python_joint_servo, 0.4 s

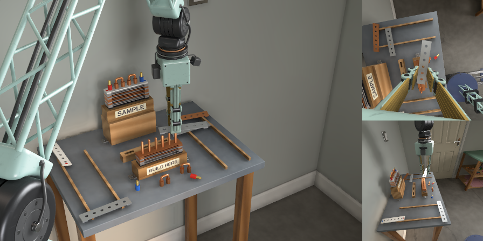R joints 50 45 105 0 29 -122, 530 -589 978, 1 -1 -100, -95 30 -1, 31. Torso joints 245. Base. Camera -597 18 1795, 74 -41 -53, -49 -87 -1
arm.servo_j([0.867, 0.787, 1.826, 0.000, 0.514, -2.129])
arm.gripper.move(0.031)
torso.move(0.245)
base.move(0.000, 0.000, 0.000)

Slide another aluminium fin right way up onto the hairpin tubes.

arm.servo_j([0.782, 0.770, 1.905, 0.003, 0.465, -2.335])
arm.gripper.move(0.022)
